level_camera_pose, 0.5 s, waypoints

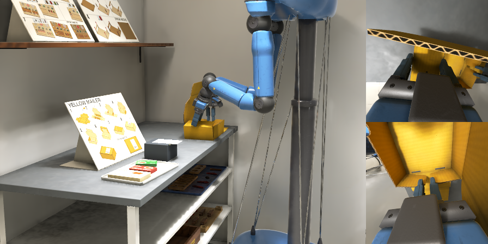R 157 416 2617, 4 100 -1, -96 4 29, 18. L 70 393 2406, -28 91 30, 31 -21 93, 71. Base. Camera 492, 0 16 99, 100 0 0
R539604904504600499404504529018 L517598851472591530531479593071 B500500500

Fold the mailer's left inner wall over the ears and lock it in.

R539606904504600499404504529020 L516599847474589537530471591088
